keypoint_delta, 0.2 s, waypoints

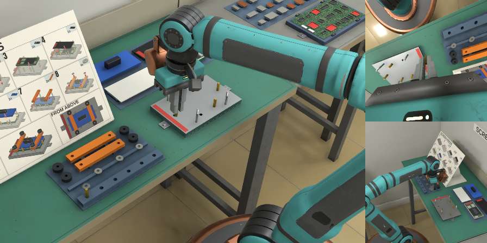R 43 878 993, -1 100 -1, -82 -1 -58, 7. Camera 984, 4 68 73, 100 -6 0

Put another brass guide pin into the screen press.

R541504548497499498508500506
